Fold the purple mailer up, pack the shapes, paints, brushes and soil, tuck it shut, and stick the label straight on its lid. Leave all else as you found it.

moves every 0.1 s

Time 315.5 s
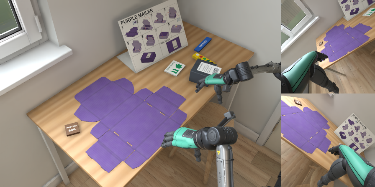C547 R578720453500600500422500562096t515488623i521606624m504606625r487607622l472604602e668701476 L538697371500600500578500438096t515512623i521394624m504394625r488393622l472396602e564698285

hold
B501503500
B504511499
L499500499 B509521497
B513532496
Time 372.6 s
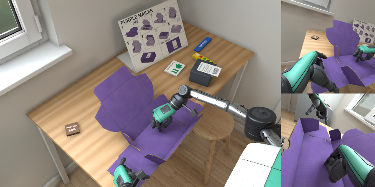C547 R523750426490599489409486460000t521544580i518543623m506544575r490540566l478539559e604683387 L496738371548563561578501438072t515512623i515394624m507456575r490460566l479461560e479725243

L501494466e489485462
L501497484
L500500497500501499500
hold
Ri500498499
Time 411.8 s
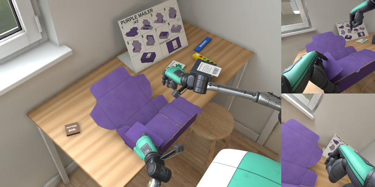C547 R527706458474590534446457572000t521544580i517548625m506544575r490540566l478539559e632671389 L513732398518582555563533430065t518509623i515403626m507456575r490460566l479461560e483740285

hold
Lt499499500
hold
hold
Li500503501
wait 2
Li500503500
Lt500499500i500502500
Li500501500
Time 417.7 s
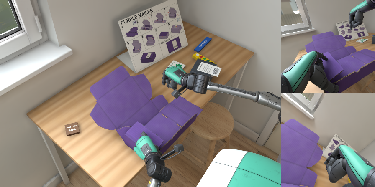C547 R527706458474590534446457572000t521544580i517548625m506544575r490540566l478539559e632671389 L513732398518582555563533430065t518509623i515402626m507456575r490460566l479461560e483740285

R500498500e501506501 Le499508505
Re502511502 L500499500e498513509
R500498500e502515502 Le498516512
Re502518503 Le498518515
Re501519504 Le498520517
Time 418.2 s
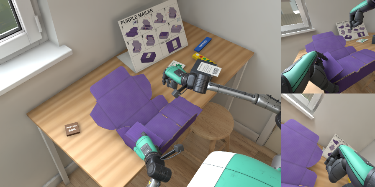C547 R527706458474590534446457572000t521544580i517548625m506544575r490540566l478539559e632678390 L513732398518582555563533430065t518509623i515402626m507456575r490460566l479461560e482747290

Re500521504 Le498521519
R500499500e500522504 L501499500e498521520
Re500521505 Le499520521
R500499500e499520504 Le499519520
R500499500e498518504 L500500500i500504501e500516518
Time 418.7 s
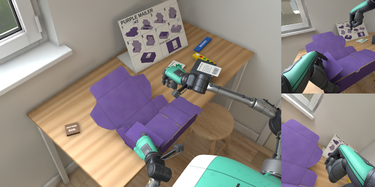C547 R527706458473590534446456572000t521544580i517548625m506544575r490540566l478539559e632689392 L513732398518582555564533430065t517509623i515402626m507456575r490460566l479461560e482758300

R500500500e498514504 L500501501e500513514
R500500499e499510503 Le500509510
R500501500e500506501 L500501500
R500501500
Li500503500
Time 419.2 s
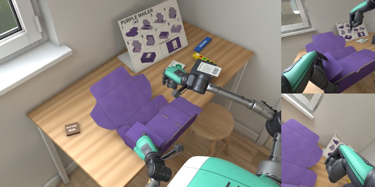C547 R527706458473590535446456572000t521544580i517548625m506544575r490540566l478539559e631694394 L513732398518582555563533430065t518509623i515403626m507456575r490460566l479461560e482762305

hold
Li500502500
hold
Li500503501
Li500504501
hold
hold
hold
Li500504501
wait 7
Li500503501
hold
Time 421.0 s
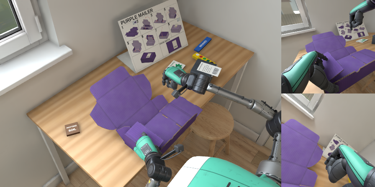C547 R527706458474590534446457572000t521544580i517548625m506544575r490540566l478539559e631693394 L513732398518582555564533430064t518509623i516403626m507456575r490460566l479461560e482762305

hold
Li499502500
Li499501500
Li499500500
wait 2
Li500500499
Li500499499
Li500498499
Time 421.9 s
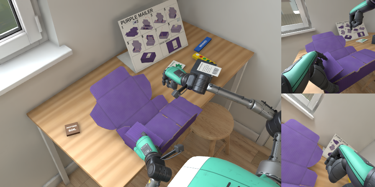C547 R527706458474590534446457572000t521544580i517548625m506544575r490540566l478539559e631693394 L513732398518582555563533430065t518509623i515402625m507456575r490460566l479461560e482762305

hold
hold
R485502514 L500499500503501500500i500501500e495501496
R470504527499501499500 L500499499506501499500i500502501e490502491
R462506532 L499500498507501499500t499501501i500503501e488502489
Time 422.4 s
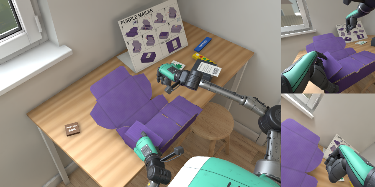C547 R519707465475591533446458573000t521544580i517548625m506544575r490540566l478539559e624692396 L513732398519578559563536432066t518509623i515400625m507456575r490460566l479461560e480762303

R463504533499502499500 L499499498507501499500t499501500i500504501e489501489
R464504533499502499500 L501498498507501499500t498500500i500504501e489501489
R464504532499502499500 L501498498507501498500i500504501e489500488
R464507531 L500499498506501498500t499498500e489499489
R466509530500501499500 L500499498505501499500t499497500e490499491
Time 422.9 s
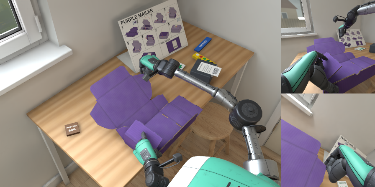C547 R502710481477592531447461575000t521544580i517548625m506544575r490540566l478539559e597690401 L512731397521571567563543435066t516510623i515402626m507456575r490460566l479461560e474762298

R471513527499501499500 L500499499504501500500t499498500
R475516523498501499500
R483519514499501499500
R492521505 L501500499500500499500
R499520502
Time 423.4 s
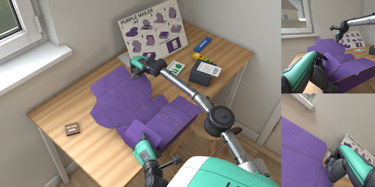C547 R492720490480593529447464577000t521544580i517548625m506544575r490540566l478539559e573695398 L512731397522568570563545437064t515509623i515402626m507456575r490460566l479461560e472762296

R501520501
R502515499500500500500
R505508496499500499500 Li500501500
R505502495
hold
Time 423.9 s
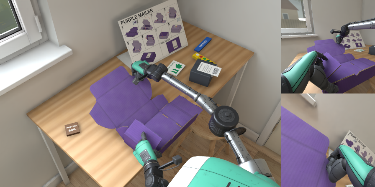C547 R493725489480594529447465577000t521544580i517548625m506544575r490540566l478539559e578697399 L513731397522568570563545437065t515509623i515402626m507456575r490460566l479461560e473763296

R500499499499500500500
Ri500499500
hold
Li501502501
R500500500
Lt500499500
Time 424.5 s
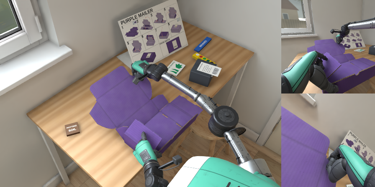C547 R493725489480594528447466577000t521544580i517547624m506544575r490540566l478539559e578697399 L513731397522568570563545437065t515509623i516402626m507456575r490460566l479461560e473763296

L500499499i500502500
Ri500501500 Lt501499500
Li500501500
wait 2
Ri499503501 Lt501500500i500501500
hold
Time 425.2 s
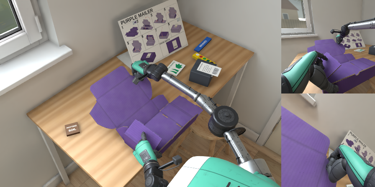C547 R493726489480594528447466577000t521544580i517547624m506544575r490540566l478539559e578697399 L512731397522568570563545437064t516509622i516403626m507456575r490460566l479461560e472763296

hold
Ri500501500
Lt501499500
Li500502500
hold
Li500502501
Rt500501500 Li499503501
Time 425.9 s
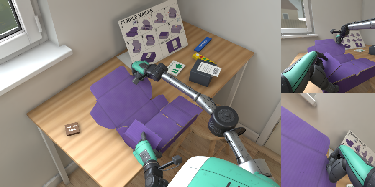C547 R493726489480594528447466577000t521544580i518546624m506544575r490540566l478539559e578697399 L512731397522568570563545437064t517509622i516403625m507456575r490460566l479461560e472763296

Ri499503501 Li499504501
hold
Ri499503501
Ri500501500 Li500502500
Ri500499500
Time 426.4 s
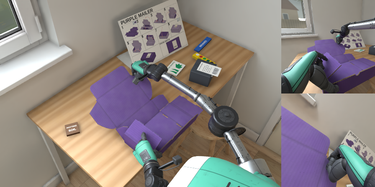C547 R493726489480594528447466577000t521544580i517549625m506544575r490540566l478539559e578697399 L512731397522568570563545437064t517509622i515404626m507456575r490460566l479461560e472763296

hold
hold
Li501503501
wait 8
R504495497498501498500 Li500502500
R508490494496502497500
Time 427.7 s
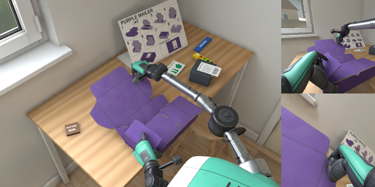C547 R494725489482595527447467578000t521545580i517548625m506544575r490540566l478539559e578697399 L512731397522568570563545437064t518509622i516404626m507456575r490460566l479461560e472763296

R509486493495501497500 Li499502500
R509486492495500497500i500499500 Li499502501
R509487492496500497500 Li500503501
R509487492497500498500 Li500503501
R509488492497500498500 Li500502500
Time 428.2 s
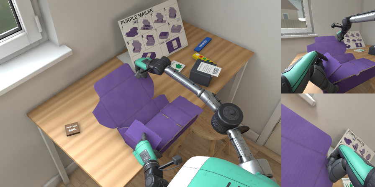C547 R499718484486597520446476581000t521545580i517547624m506544575r490540566l478539559e581693399 L512731397522568570563545437063t518509622i515405626m507456575r490460566l479461560e472763296

R510489491 Li500501500
R510489491498500499500i500501500e515490500 Li500501500
R509490492e511491501 Li499500500
R506493495499500499500 Li499500500
Li500501500
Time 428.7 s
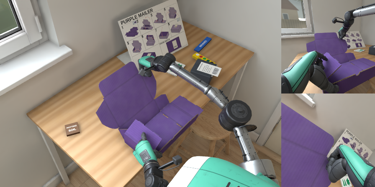C547 R503713480488598517446479581000t521544580i518546624m506544575r490540566l478539559e587689400 L513731397522568570563545437064t518509622i515404626m507456575r490460566l479461560e472763296

R500499499 Li501500500
hold
Ri499503501
hold
Ri500502501
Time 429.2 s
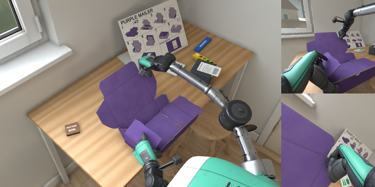C547 R503713480489598517446479581000t521544580i517547624m506544575r490540566l478539559e587689400 L512731397522568570563545437064t518509622i516403626m507456575r490460566l479461560e472763296

hold
hold
hold
Li500501500
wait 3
Li500502500
Li500502501
Li500503501
hold
hold
Li500502500
hold
Li500501500
hold
hold
Li500502501
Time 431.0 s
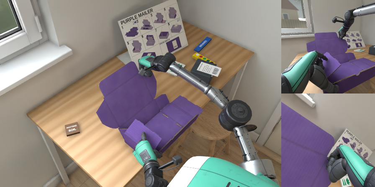C547 R503713480489598517446479581000t521545580i518548625m506544575r490540566l478539559e587689400 L512731397522568570563545437064t518509622i516403626m507456575r490460566l479461560e472763296

hold
Li500503501
Li500502500
hold
Li500501500
Li499500500
hold
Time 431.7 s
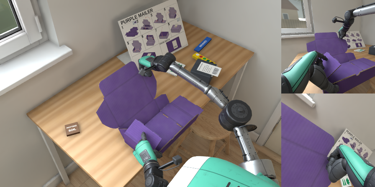C547 R503713480489598517446479581000t521545580i518548625m506544575r490540566l478539559e587689400 L513731397522568570563545437064t518509622i515403626m507456575r490460566l479461560e472763296

Li500501500
hold
Li500501500
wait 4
Li500502500
hold
hold
Li501504501
Li501503501
Li500504501
Li500505501
Lt499499500i500504501
hold
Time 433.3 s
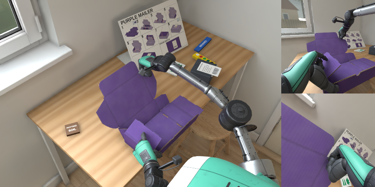C547 R503713480489598517446479581000t521545580i518548625m506544575r490540566l478539559e587689400 L512731397522568570563545437063t518509622i516404626m507456575r490460566l479461560e472763296

hold
hold
R511493492501500501500
R521486483502500502500
R528483478503501502500 L501499500498501501500
R527485477504501502500 L500500501496501501500
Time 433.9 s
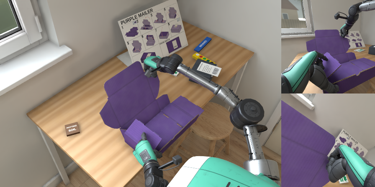C547 R510709475487597520447476581000t521545580i517549625m506544575r490540566l478539559e600688400 L513731397522569569563544436063t517509622i516405626m507456575r490460566l479461560e472762296

R526488477505500503500 L499501503494502501500
R526491478505500504500i500499500e543502493 L498502505493502501500i500501500
R526494479505500504500e539503492 L498501505492503502500e493488510
R524496480504500503500e535506491 L498502505492503502500e489484511
R522498481504499503500i499500500e532508491 L498502505492503502500e489484510
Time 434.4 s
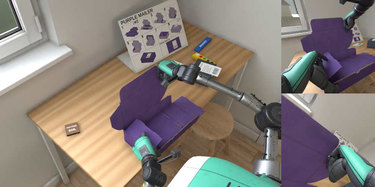C547 R522704465481594529449465579000t521545580i518547624m506544575r490540566l478539559e621689397 L512731398523576560559539429062t517508622i516406626m507456575r490460566l479461560e470757301

R520499482505499503500 L498502504492502501500e492486510
R513499489503500502500 L499500503t498503501i499500500
R505499496 L499500501498501500500t498504501
hold
Li499499500
